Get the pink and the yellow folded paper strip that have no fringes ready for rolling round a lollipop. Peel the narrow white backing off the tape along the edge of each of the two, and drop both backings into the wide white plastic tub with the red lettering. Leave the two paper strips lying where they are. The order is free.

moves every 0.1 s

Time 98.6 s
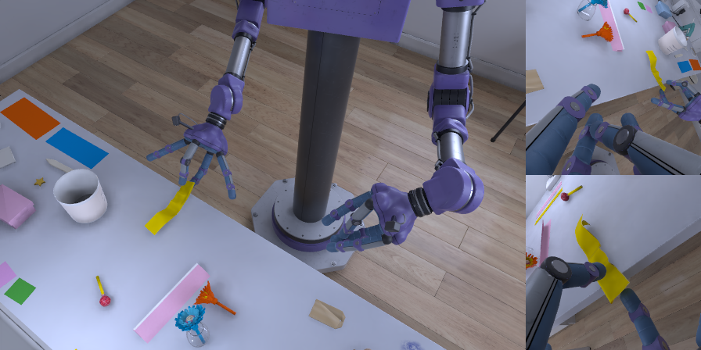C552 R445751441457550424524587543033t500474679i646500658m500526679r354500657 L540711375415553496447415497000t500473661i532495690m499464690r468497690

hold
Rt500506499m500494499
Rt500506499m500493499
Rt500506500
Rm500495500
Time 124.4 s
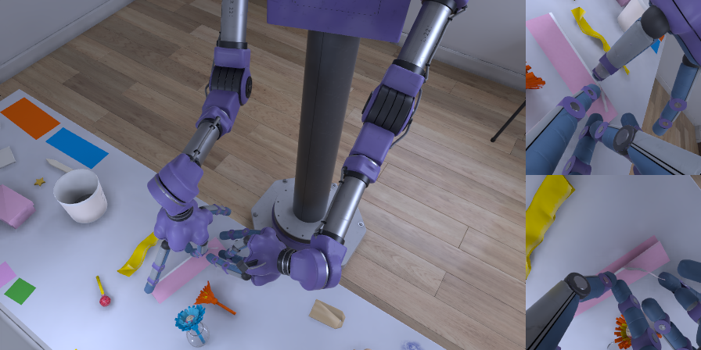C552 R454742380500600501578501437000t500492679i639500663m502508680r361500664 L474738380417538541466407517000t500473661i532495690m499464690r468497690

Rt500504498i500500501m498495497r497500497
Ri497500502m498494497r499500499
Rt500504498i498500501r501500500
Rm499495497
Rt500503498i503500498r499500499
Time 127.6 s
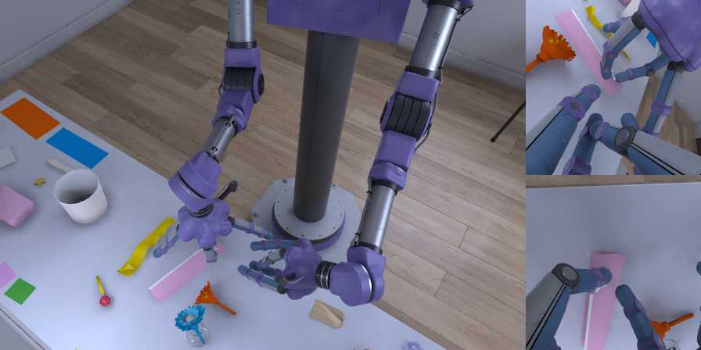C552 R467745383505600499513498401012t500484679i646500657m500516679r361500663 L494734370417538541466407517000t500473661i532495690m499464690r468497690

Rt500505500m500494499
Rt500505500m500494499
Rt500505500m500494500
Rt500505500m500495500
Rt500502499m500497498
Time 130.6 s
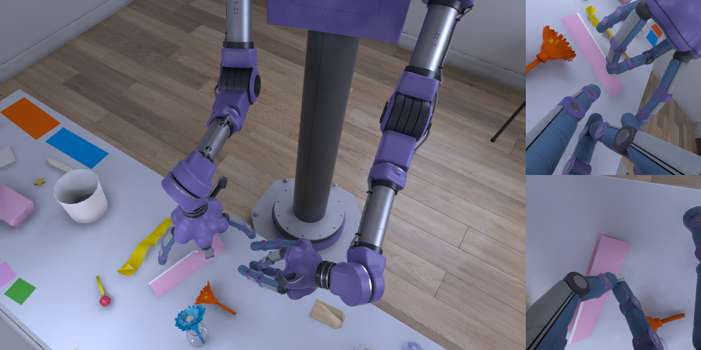C552 R464742382505600500531499405000t500493679i615500677m502509680r384500677 L494734370417538541466407517000t500473661i532495690m499464690r468497690

R492494495500485499500
R492496494501485499500
R494498494501485499500
R494499494500484498500
R494499495500484498500
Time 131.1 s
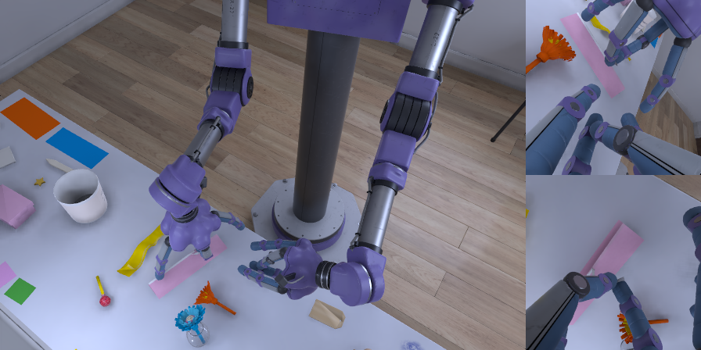C552 R461740379508600503557498418000t500493679i615500677m502509680r384500677 L494734370417538541466407517000t500473661i532495690m499464690r468497690

R494499494500485499500 L495501503
R495499494501485499500 L487501507501500501500
R495500494500485498500 L480501512
R495500493499486498500 L476501514501500501500
R495501494499486498500 L475501516501500501500
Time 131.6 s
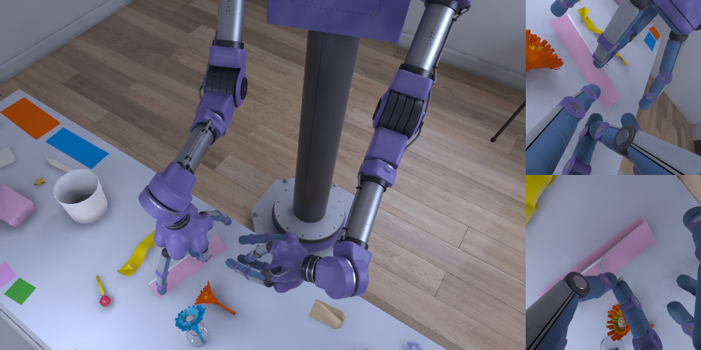C552 R458740376510599505577496437000t500493679i615500677m502509680r384500677 L485735376416536541467407516000t500473661i532495690m499464690r468497690

R496501493499486498500 L474501516500500502500
R496502493499487498500 L477501514
R497502492499487498500 L481501511500500501500
R497501493499488499500 L489501507
R498501494499489499500 L495500503
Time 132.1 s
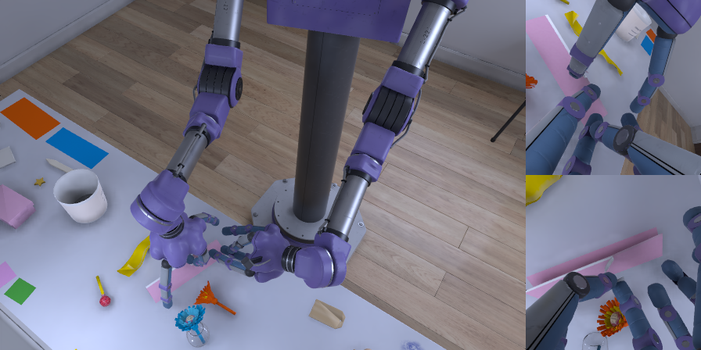C552 R456741372512599507590492458000t500493679i615500677m502509680r384500677 L475735382416534542469406516000t500473661i532495690m499464690r468497690

R498500496499493499500
R499501498500497500500
hold
hold
L499501501
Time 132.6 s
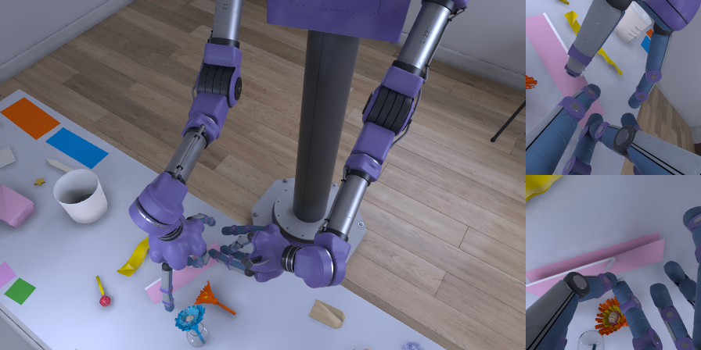C552 R456741371511599507592492462000t500493679i615500677m502509680r384500677 L475735382416535541469406516000t500473661i532495690m499464690r468497690

L492505505500501500500
L484510509
L485514508500501500500
L491516505
L496513501
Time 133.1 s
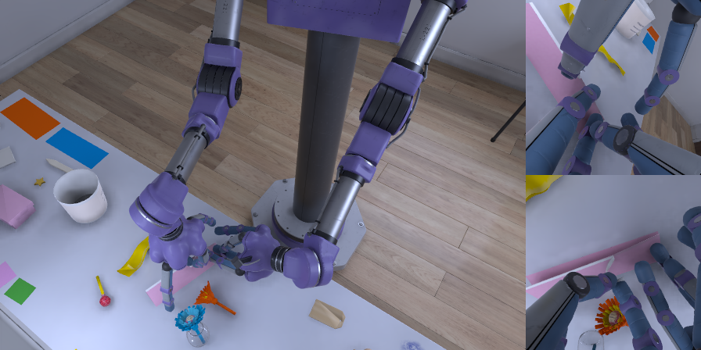C552 R456741371511599507592492462000t500493679i615500677m502509680r384500677 L470741385416534543470406516000t500473661i532495690m499464690r468497690

L499509500
Lm500502500
Lm500502500
Lt500498499
Lm501502500
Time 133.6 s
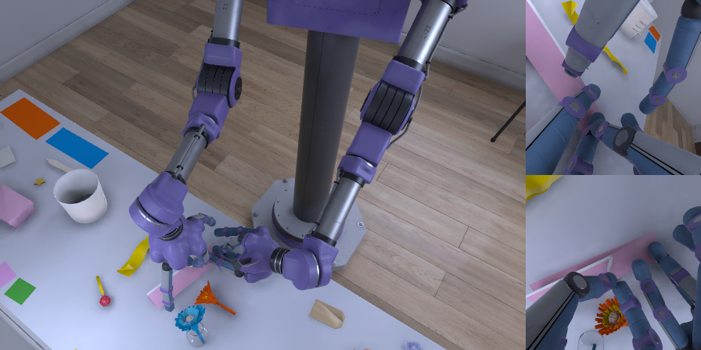C552 R456741371511599507592492462000t500493679i615500677m502509680r384500677 L469743385416534543470406516000t500474663i532495690m499467690r468497690

R499500500 Lt500496497
R495498497498500501500 Lt500498498
R489495493496500502500 Lm501501500
R483492489493501504500 Lm501502499
R477489485491501506500 Lt500495496
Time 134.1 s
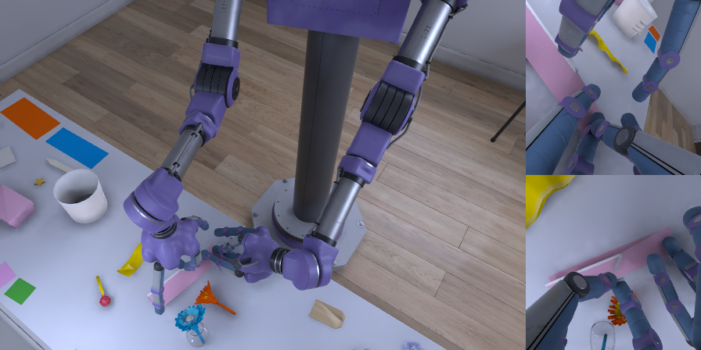C552 R450738368507600500592493462000t500493679i615500677m502509680r384500677 L469743385416534543470406516000t500475663i532495690m499468690r468497690

R475489484490501506500 Lt500497497m501500500
R475489484490501506500 Lt500496497m501501500
R475489484490501506500 Lt500496496
R475488483490501506500 Lt500497497
R475488483490501506500 Lt500496496m501502499
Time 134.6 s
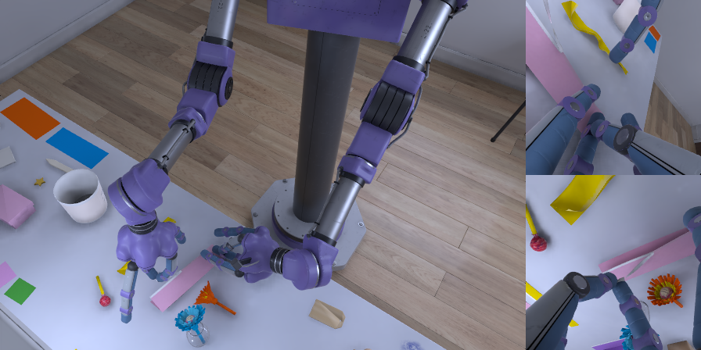C552 R436732358496598482592497461000t500493679i615500677m502509680r384500677 L469743385416534543470406516000t500475662i532495690m499467690r468497690

R476488483490501506500 Lt500498498
R475488482490501506500 Lt500495496
R474487480489501506500
R473486478489501506500 Lt500497498m502501500
R472485477489501507500 Lm502502500
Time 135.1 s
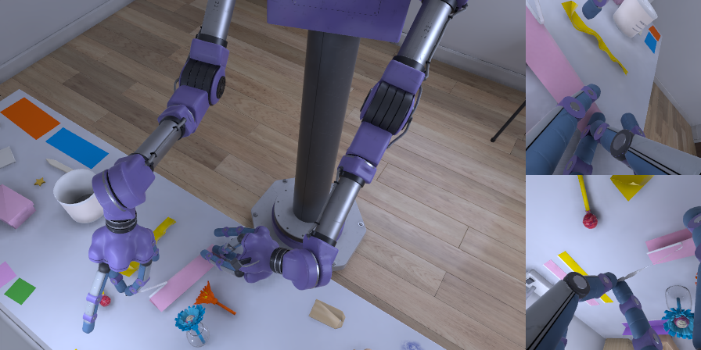C552 R421725347485592465592499460000t500493679i615500677m502509680r384500677 L469743385416534543469406516000t500473662i532495690m499468689r468497690

R471484476489501507500
R472484475489501506500 Lm502502500
R472484475489501505500 Lt500497497
R471484476489501506500 Lt500496496
R471483475489501506500 Lt500495496
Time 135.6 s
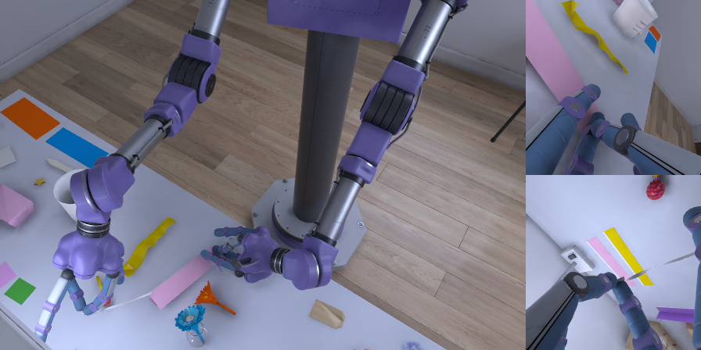C552 R405716333475582448591502458000t500493679i615500677m502509680r384500677 L469743385416534543470406516000t500475663i532495690m499468690r468497690

R472484477489502506500 Lt500497498m502502499
R471481484489503506500
R471479496490504507500
R477479517493505506500
R484482536496506505500 Lt500496497
